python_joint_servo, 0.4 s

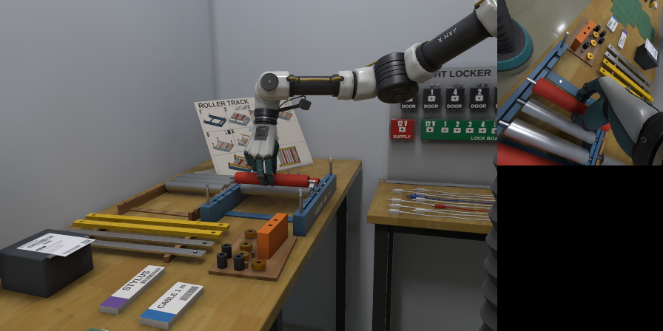R joints 15 58 68 74 -85 -69, 361 -603 95, -19 -22 -96, 62 73 -29, 26, tips 15 27 124, 24 67 126, 7 68 125, -10 43 56, -22 42 51. Torso joints 409. Base. Camera 751 423 380, -30 -93 -22, -95 31 -4
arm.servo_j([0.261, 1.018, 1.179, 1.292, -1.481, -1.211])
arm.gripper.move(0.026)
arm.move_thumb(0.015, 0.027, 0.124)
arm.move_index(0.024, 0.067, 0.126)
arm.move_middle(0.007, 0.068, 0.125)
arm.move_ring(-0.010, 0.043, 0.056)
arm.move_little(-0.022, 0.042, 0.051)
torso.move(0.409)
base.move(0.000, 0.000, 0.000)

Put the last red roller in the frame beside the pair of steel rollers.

arm.servo_j([0.318, 0.942, 1.077, 1.209, -1.467, -1.273])
arm.gripper.move(0.010)
arm.move_thumb(0.019, 0.056, 0.113)
arm.move_index(0.022, 0.050, 0.121)
arm.move_middle(0.005, 0.053, 0.119)
arm.move_ring(-0.011, 0.042, 0.056)
arm.move_little(-0.021, 0.041, 0.052)
